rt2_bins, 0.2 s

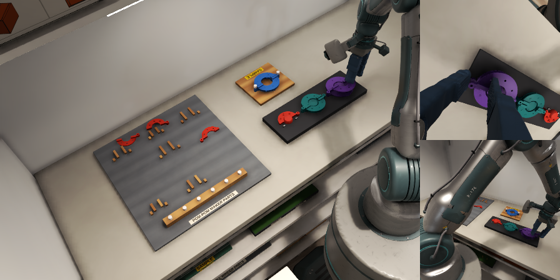R 437 -313 63, -3 19 -98, -17 97 20, 36. Base. Camera -142 602 1074, 54 -30 -78, -60 -79 -11

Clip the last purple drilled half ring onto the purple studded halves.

0 128 128 127 128 128 129 164 128 128 128
